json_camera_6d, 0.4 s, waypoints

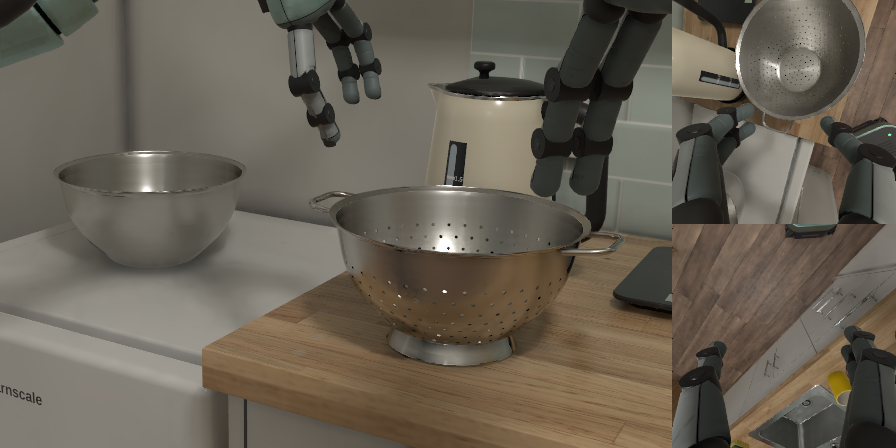R 141 -11 458, -2 96 27, -26 -26 93, 126, tips 0 -75 146, 12 74 147, -12 74 147. L 9 -110 907, 35 85 40, -33 51 -79, 73, tips 0 50 146, 12 -40 147, -12 -40 147. Camera 1271, 2 -96 -27
{"right": {"position": [0.141, -0.011, 0.458], "rotation": [-0.964, 0.049, -0.260, -0.263, -0.263, 0.928], "gripper": 0.126, "thumb": [0.000, -0.075, 0.146], "index": [0.012, 0.074, 0.147], "middle": [-0.012, 0.074, 0.147]}, "left": {"position": [0.009, -0.110, 0.907], "rotation": [0.880, -0.143, -0.453, -0.326, 0.512, -0.795], "gripper": 0.073, "thumb": [0.000, 0.050, 0.146], "index": [0.012, -0.040, 0.147], "middle": [-0.012, -0.040, 0.147]}}

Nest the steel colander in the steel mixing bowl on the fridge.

{"right": {"position": [0.142, -0.011, 0.458], "rotation": [-0.964, 0.050, -0.259, -0.263, -0.263, 0.928], "gripper": 0.126, "thumb": [0.000, -0.075, 0.146], "index": [0.012, 0.074, 0.147], "middle": [-0.012, 0.074, 0.147]}, "left": {"position": [-0.015, -0.106, 0.897], "rotation": [0.632, -0.056, -0.773, -0.556, 0.662, -0.503], "gripper": 0.049, "thumb": [0.000, 0.036, 0.146], "index": [0.012, -0.028, 0.147], "middle": [-0.012, -0.028, 0.147]}}
